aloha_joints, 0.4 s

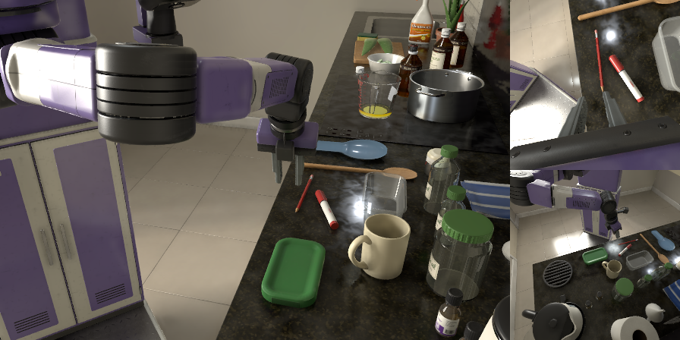R joints -8 99 -101 120 -82 55 -14, 440 440 1016, -28 24 -93, 66 75 -1, 30. Torso joints 468. Camera 1145 -46 1507, -76 43 -49, 50 87 -1
[-0.144, 1.727, -1.762, 2.093, -1.432, 0.965, -0.237, 0.27, 0.468]

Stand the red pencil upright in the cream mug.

[-0.289, 1.646, -1.832, 2.000, -1.596, 0.868, -0.036, 0.27, 0.468]
